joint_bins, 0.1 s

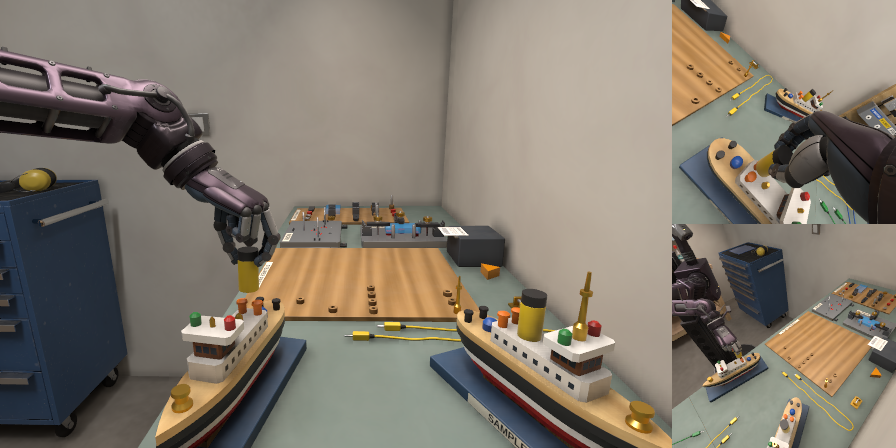R joints 58 123 -64 117 70 -61 66, 272 -556 189, 2 -1 -100, 54 -84 2, 18, tips 13 25 104, 20 54 105, 5 56 105, -9 35 47, -18 35 43. Torso joints 651. Base. Camera -40 -937 357, 77 58 -26, 60 -80 -1

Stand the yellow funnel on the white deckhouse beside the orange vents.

128 131 125 130 125 127 136 8 128 128 128 128 128 128 128 128 128 128 128 128 128 128 128 128 128 128 128
